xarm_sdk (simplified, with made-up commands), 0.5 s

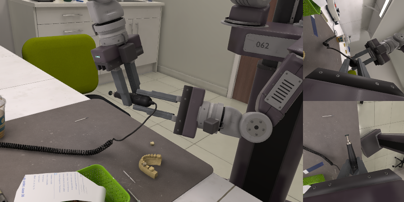R 442 -375 125, -16 25 -95, -94 26 23, 25. L 458 -342 132, 16 -99 4, -44 -3 90, 26. Camera 966 -87 393, -83 -37 -42, -44 90 7
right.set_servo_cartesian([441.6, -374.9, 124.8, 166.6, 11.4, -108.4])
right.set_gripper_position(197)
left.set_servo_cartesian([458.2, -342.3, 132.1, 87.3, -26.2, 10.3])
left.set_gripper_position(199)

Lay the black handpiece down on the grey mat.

right.set_servo_cartesian([441.2, -374.1, 125.0, 165.9, 11.4, -108.3])
right.set_gripper_position(0)
left.set_servo_cartesian([457.9, -341.8, 132.6, 86.9, -26.5, 10.5])
left.set_gripper_position(338)
